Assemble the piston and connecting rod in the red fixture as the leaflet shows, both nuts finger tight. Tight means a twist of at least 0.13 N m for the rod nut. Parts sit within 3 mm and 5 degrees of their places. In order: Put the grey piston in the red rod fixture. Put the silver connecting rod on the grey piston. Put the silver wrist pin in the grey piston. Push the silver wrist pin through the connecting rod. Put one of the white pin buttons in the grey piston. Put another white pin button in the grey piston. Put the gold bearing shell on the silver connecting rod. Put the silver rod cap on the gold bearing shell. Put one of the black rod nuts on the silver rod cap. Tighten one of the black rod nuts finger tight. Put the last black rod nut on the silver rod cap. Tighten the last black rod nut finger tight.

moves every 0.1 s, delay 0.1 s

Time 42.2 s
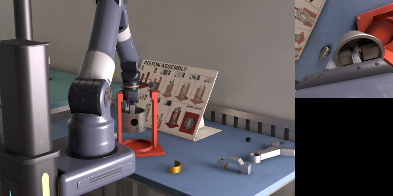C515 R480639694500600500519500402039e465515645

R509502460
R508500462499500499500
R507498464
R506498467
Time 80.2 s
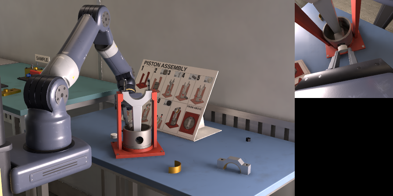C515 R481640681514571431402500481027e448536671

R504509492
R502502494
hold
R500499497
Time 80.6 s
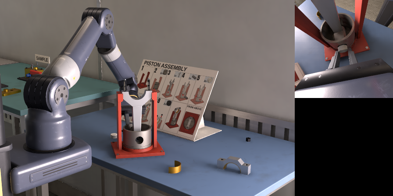C515 R483644678513571431402500482027e450537671

hold
R500499498
R500499498
hold
R500499497
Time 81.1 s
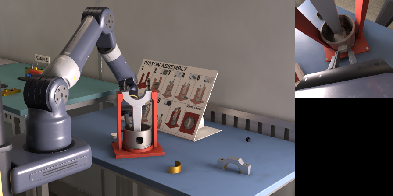C515 R483644677513571431402500482027e450537671

R501499497
R501499495
R501499494
R501499495
R500499496
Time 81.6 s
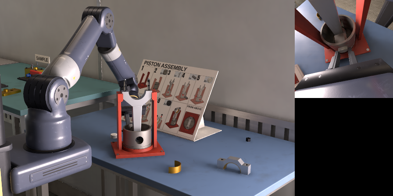C515 R483644676512571431402499482027e451536670

R500499497
hold
hold
R500499498500500500511
hold
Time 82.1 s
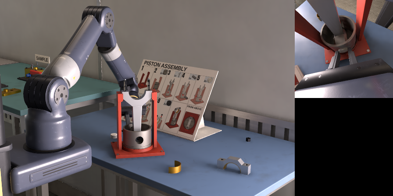C515 R483644675513571431402500482027e451536670

hold
hold
R500500500
R499500506
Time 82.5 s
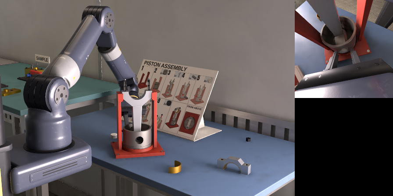C515 R483644675513571431402499482038e451536670

R498500511499500500500
R498500508
hold
hold
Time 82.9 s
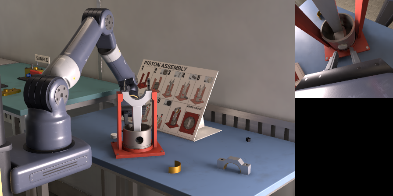C515 R483644678513570430402499482038e450538672

R499499499500500500480
hold
R500500499
hold
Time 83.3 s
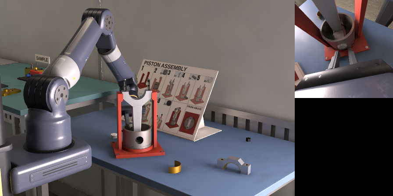C515 R483644679513570430402499482023e450538672

hold
R500499499
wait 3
R500499496
R501499494
R501499493
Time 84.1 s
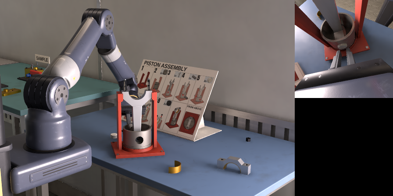C515 R483644678513570430402499482018e450538672

R501500494
R501500495
R501499496
hold
